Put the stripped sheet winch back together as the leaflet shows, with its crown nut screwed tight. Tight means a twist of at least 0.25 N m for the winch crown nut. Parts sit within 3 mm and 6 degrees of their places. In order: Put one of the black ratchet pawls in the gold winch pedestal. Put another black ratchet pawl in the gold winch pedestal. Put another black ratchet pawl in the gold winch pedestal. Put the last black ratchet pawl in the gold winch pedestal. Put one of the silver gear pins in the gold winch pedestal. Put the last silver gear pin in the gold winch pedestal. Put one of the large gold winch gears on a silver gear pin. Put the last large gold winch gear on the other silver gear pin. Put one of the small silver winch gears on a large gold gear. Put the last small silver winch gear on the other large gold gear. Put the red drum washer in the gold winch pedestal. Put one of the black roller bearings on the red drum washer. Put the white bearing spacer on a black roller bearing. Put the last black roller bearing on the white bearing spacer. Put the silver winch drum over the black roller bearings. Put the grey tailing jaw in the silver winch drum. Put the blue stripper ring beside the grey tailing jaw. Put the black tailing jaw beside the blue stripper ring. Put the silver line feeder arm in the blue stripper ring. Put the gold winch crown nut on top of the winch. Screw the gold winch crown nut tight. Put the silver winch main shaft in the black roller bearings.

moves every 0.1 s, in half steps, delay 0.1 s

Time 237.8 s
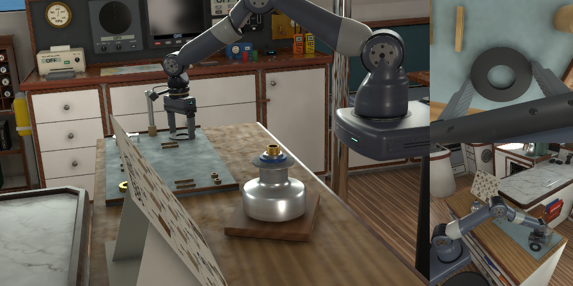C518 R465629666500600500434500575087e531523644

R503498501501500502493
R503498501501500502504
hold
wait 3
R505466488
R511434474498498501500
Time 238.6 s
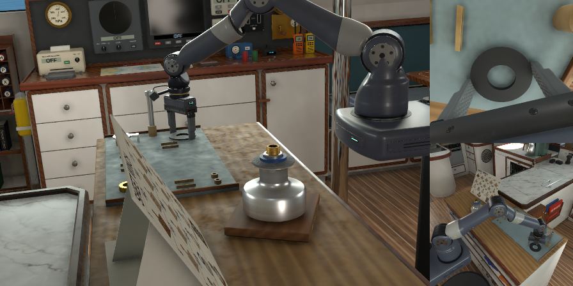C518 R465627665499600500434499575087e532520643

R524424444500492500500
R534432416499488498500
R540440398499482498500
R543450395499478498500
R544456392500474500500
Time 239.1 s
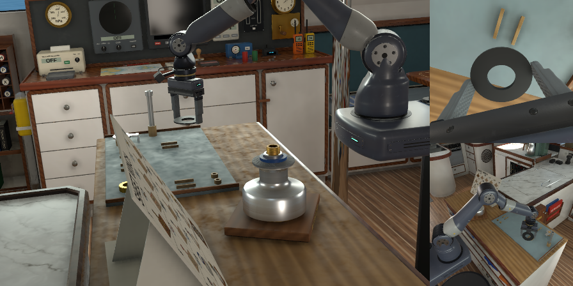C518 R475608639499600500423499563087e542502631

R542460393500474500500
R542464393499474498500
R543466390499474498500
R544468389500474500500
R544468389498474501500
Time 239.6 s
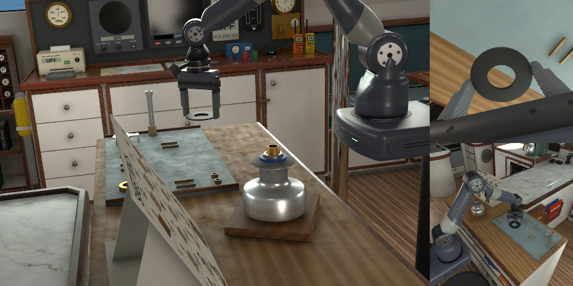C518 R486599609499600501409499542087e554491616

R543470390497474499500
R542472393499474498500
R543474390500474500500
R543476387500474500500
R543476387499474498500
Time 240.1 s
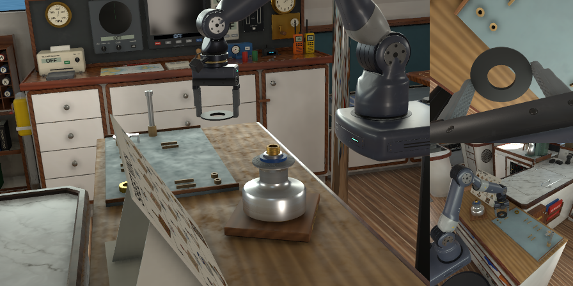C518 R497592581499600501402499520087e563485603

R543478390497474499500
R544478389498474501500
R544478389500474500500
R543480387499474498500
R542484388497474499500
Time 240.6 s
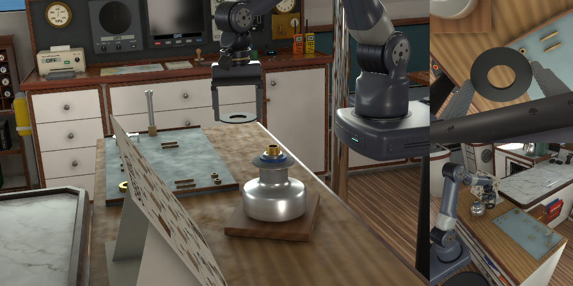C518 R509587550499600500400499496087e569485591

R543486390498476501500
R543488390500478500500
R542492393499482498500
R539500401497488499500
R530516429498494501500
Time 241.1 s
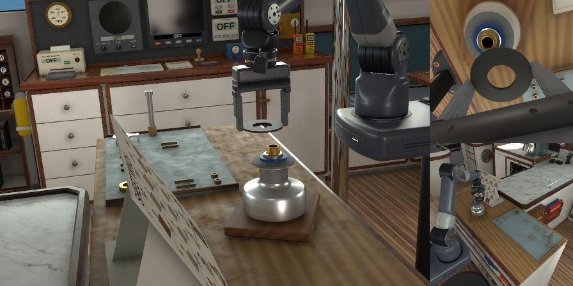C518 R520585519500600500403500477087e572491577

R516528459
R508520482
R504506495
hold
hold
hold
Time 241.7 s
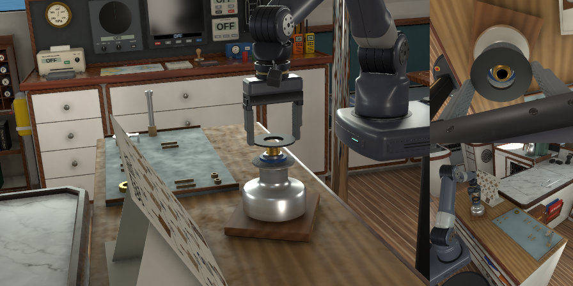C518 R523589513499600500403499476087e572493573

R499498503
R498498505
hold
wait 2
R502516504
R502534504
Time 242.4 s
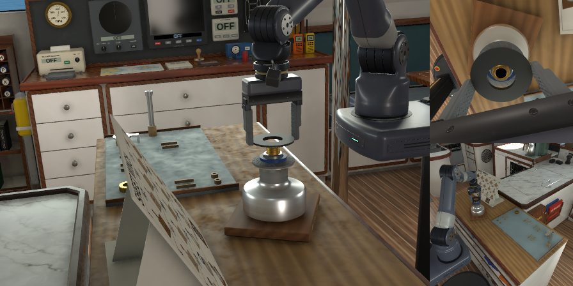C518 R522589513499600500403499476087e571494573

R501532502
R501518502
R502510504
R501508502
hold
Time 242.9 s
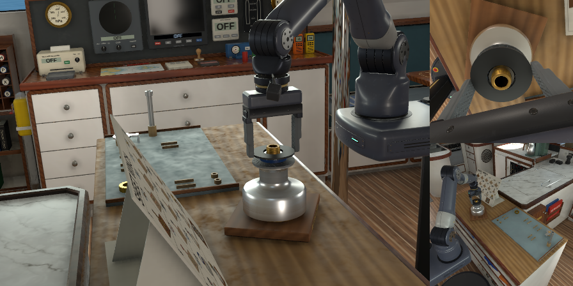C518 R522596514499600500403499476087e570496571

hold
R501500502500500500500
hold
R501500502500500500511
hold
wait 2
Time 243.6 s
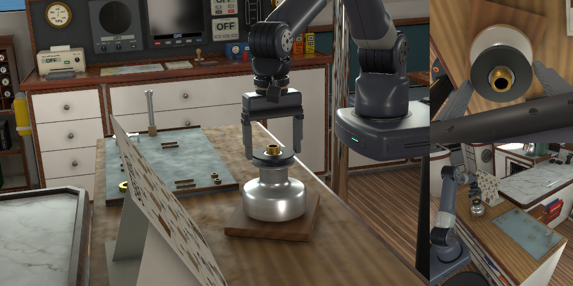C518 R522596513500600500403500476098e570496571

hold
hold
R492468515
R480440534498504501500
R458444564496512500500
R439466588495520498500
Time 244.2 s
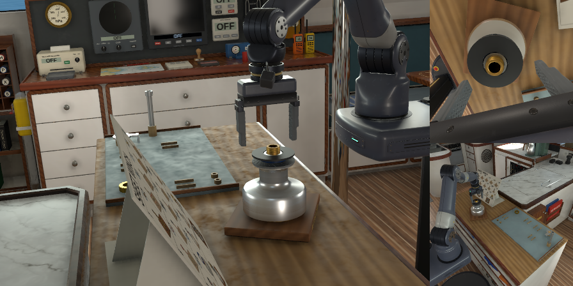C518 R517588521499600499402499480098e570492577

R428482598492530498500
R428492601490538499495
R426498602488542500500
R428502601488542502494
R428506598489544504500
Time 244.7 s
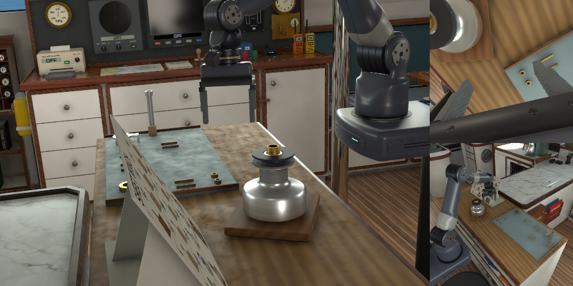C518 R497586548498599489401500515088e563488592

R426508602489544504496
R427512599489542504500
R427512599489544506496
R427512599490544508500
R424514603490544508496
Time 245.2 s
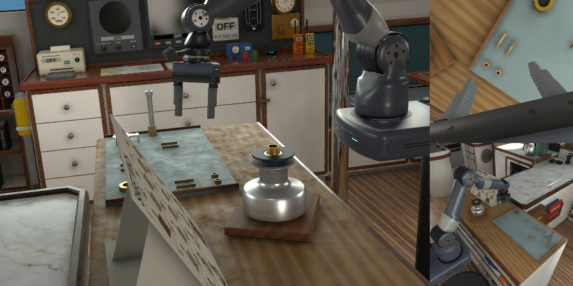C518 R476589575487597481416500555080e555491605

R426516602491544509500
R427516599492544511497
R424518603492544511500
R426518602492544511496
R424520603495544512500
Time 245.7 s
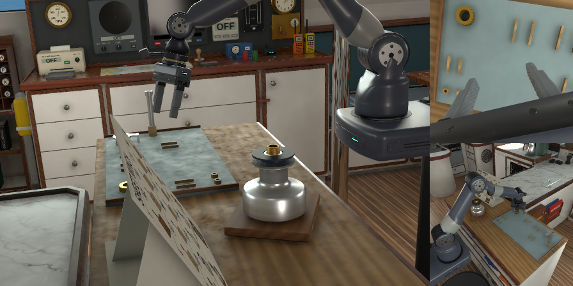C518 R452595606469593482450500587069e546498617

R426520602495544512500
R426522602496544514500
R425524605498544513500
R427526604498542513500
R427528604499540514500
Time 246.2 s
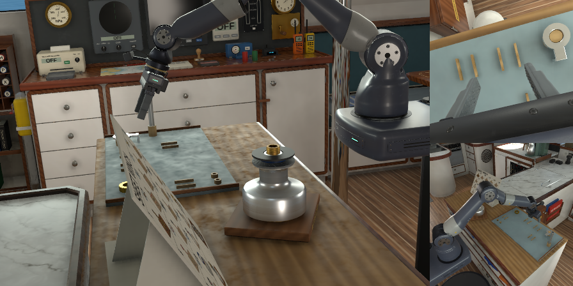C518 R433601632456589493485500599069e535511628

R430530597501532511500
R433534591502524508500
R450542571501514506500
R469544547500506504500
R486528521501502502500
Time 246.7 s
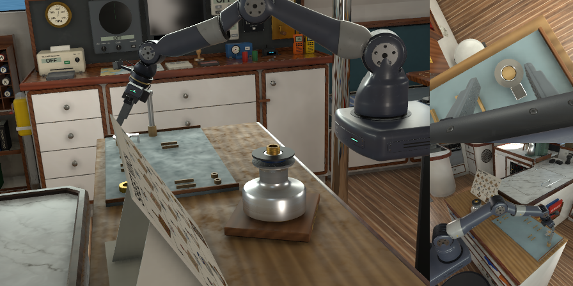C518 R418613655450586502505500600069e526531637

R496506505
hold
hold
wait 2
R504498498
R503498496
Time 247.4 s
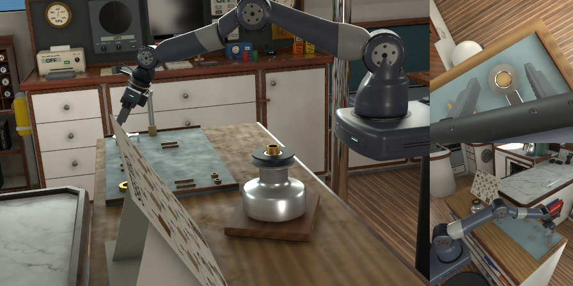C518 R417613655449586503505500600069e525533637

hold
hold
hold
R502520499500502500500
R499540498500504500500
R499542498
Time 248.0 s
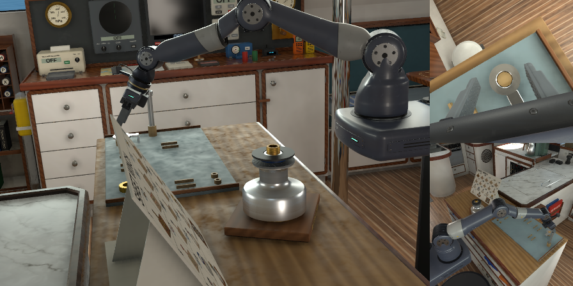C518 R417617654450586503506500600069e524536636

R500528500
R502514499
hold
hold
R503496501500500500460
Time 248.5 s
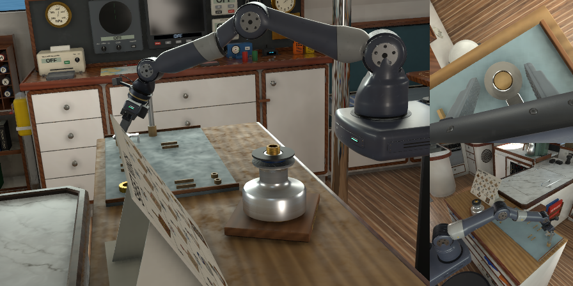C518 R417622654450586504507500600069e523538636

R503498501500500500460
R503498501500500500460
R502498499500500500460
R502498499500500500490
R502498499500500500490
R502498499500500500490
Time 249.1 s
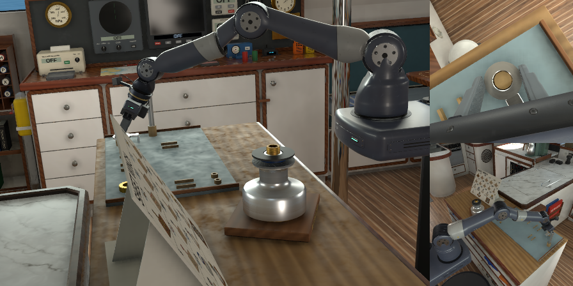C518 R417622654450586504507500600053e523538636

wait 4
R509466491
R519434476
R538422449500504500500
R557430428500506500500
R565436414500506500500
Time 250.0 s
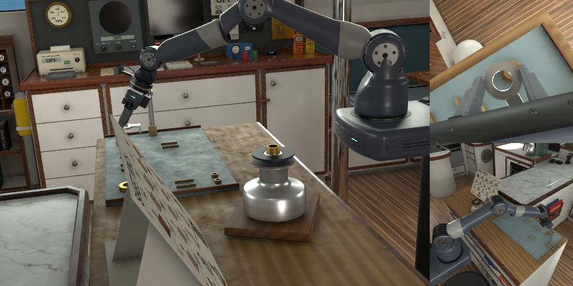C518 R423610646450586505509500600053e530520630

R568446413499508498500
R569456410499510498500
R570460407500510500500
R572460406500510500500
R572462406499510498500
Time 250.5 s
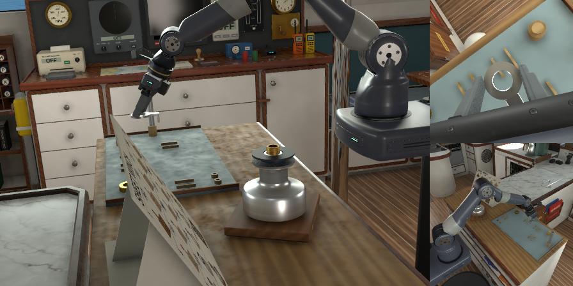C518 R441596621450586509517500599053e544499616

R572466406499510498500
R572468406500510500500
R572470406500510500500
R574470405499510498500
R574472405499510498500
